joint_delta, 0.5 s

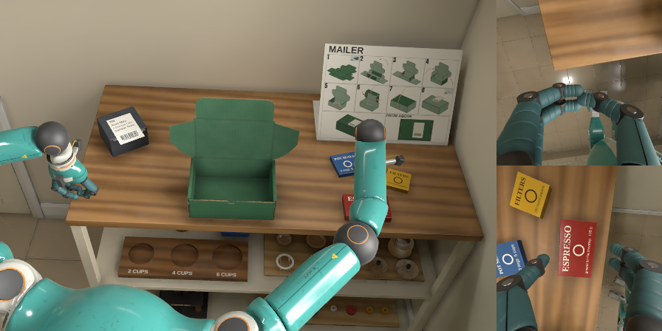R joints 120 69 -74 47 -99 95 -15, 677 -470 91, 9 -22 -97, -94 -34 -1, 91, tips 0 -54 145, 12 53 147, -12 53 147. L joints 140 97 -80 129 -69 92 -25, 416 253 149, 14 -1 -99, 1 -100 1, 0, tips 0 6 129, 12 -3 130, -12 -3 130. Torso joints 300. Base. Camera -344 -314 1234, 66 12 -74, 23 -97 4

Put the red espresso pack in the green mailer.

R478485493491491488579512t500494500i500506500m500506500 L500499500499500500501500t500499499i500501500m500501499 B500500500
